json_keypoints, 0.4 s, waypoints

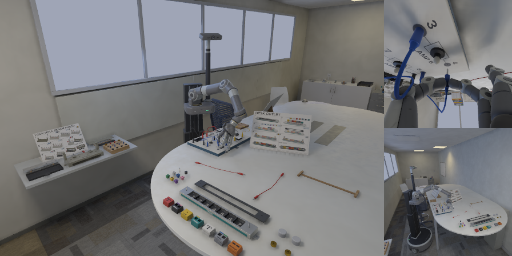R 764 27 73, 11 -63 -77, 99 15 2, 4, tips 0 -16 159, 30 94 177, 0 11 161, -30 94 177. Base. Camera 2302 -458 798, -92 17 -35, 19 98 -2
{"arm": {"points": [750.6, 103.2, 164.7, 752.2, 25.5, 72.5, 775.5, 29.1, 72.9], "thumb": [0.0, -16.0, 159.2], "index": [30.3, 94.0, 176.7], "middle": [0.0, 10.9, 161.2], "ring": [-30.3, 93.6, 177.1]}, "base": [0.0, 0.0, 0.000]}

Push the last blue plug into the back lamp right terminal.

{"arm": {"points": [749.8, 102.3, 155.4, 753.2, 24.9, 63.3, 772.9, 27.8, 63.7], "thumb": [0.0, -6.9, 153.9], "index": [30.3, 93.9, 176.8], "middle": [0.0, -3.1, 153.2], "ring": [-30.3, 93.7, 177.1]}}
